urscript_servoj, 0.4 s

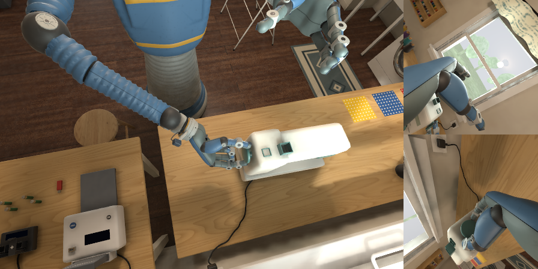R joints 88 13 58 73 117 -6 -45, 857 179 1005, 30 94 13, 44 -1 -90, 52, tips 26 21 198, 26 128 200, 11 70 120, -19 64 106. L joints 147 55 28 141 -3 69 32, 688 273 1386, 79 -61 5, -61 -79 -1, 154, tips 26 17 196, 37 -167 199, 7 -168 200, -22 -169 194. Torso joints 336. Camera 998 -55 1722, -33 12 -94, 22 97 5
servoj([1.5433, 0.2212, 1.0171, 1.2667, 2.0422, -0.1020, -0.7821]) # right
rq_move(169) # right
set_thumb([0.026, 0.021, 0.198]) # right
set_index([0.026, 0.128, 0.200]) # right
set_middle([0.011, 0.070, 0.120]) # right
set_ring([-0.019, 0.064, 0.106]) # right
servoj([2.5623, 0.9686, 0.4939, 2.4556, -0.0543, 1.2127, 0.5645]) # left
rq_move(0) # left
set_thumb([0.026, 0.017, 0.196]) # left
set_index([0.037, -0.167, 0.199]) # left
set_middle([0.007, -0.168, 0.200]) # left
set_ring([-0.022, -0.169, 0.194]) # left
set_torso([0.336])

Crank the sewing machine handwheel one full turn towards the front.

servoj([1.4967, 0.2190, 1.3299, 1.0968, 2.2511, 0.5852, -0.5983]) # right
rq_move(168) # right
set_index([0.026, 0.129, 0.200]) # right
set_middle([0.011, 0.070, 0.119]) # right
set_ring([-0.018, 0.064, 0.106]) # right
servoj([2.5664, 0.9686, 0.4941, 2.4551, -0.0494, 1.2099, 0.5626]) # left
set_torso([0.335])
